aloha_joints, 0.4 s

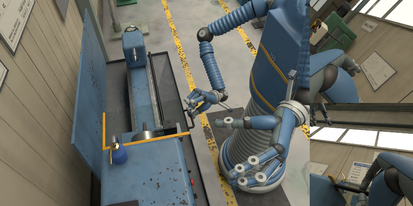R joints 61 16 62 97 -68 87 -50, 641 137 230, 85 50 -20, 22 0 97, 0, tips 30 56 176, 33 88 178, 11 69 110, -18 65 97. L joints 159 -11 -44 137 -12 54 109, 629 608 679, 98 -8 -18, -10 -99 -9, 154, tips 26 17 196, 37 -167 199, 7 -168 200, -22 -169 194. Torso joints 560. Camera 817 930 1316, 0 -64 -76, -98 14 -11
[2.771, -0.197, -0.772, 2.386, -0.205, 0.951, 1.896, 1.00, 0.026, 0.017, 0.196, 0.037, -0.167, 0.199, 0.007, -0.168, 0.200, -0.022, -0.169, 0.194, 1.070, 0.274, 1.081, 1.685, -1.179, 1.521, -0.868, 0.00, 0.030, 0.056, 0.176, 0.033, 0.088, 0.178, 0.011, 0.069, 0.110, -0.018, 0.065, 0.097, 0.560]

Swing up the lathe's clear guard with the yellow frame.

[2.771, -0.197, -0.772, 2.386, -0.205, 0.951, 1.896, 1.00, 0.026, 0.017, 0.196, 0.037, -0.167, 0.199, 0.007, -0.168, 0.200, -0.022, -0.169, 0.194, 1.188, 0.345, 1.169, 1.924, -0.989, 1.458, -0.996, 0.00, 0.032, 0.071, 0.170, 0.036, 0.073, 0.170, 0.011, 0.069, 0.104, -0.018, 0.066, 0.092, 0.560]
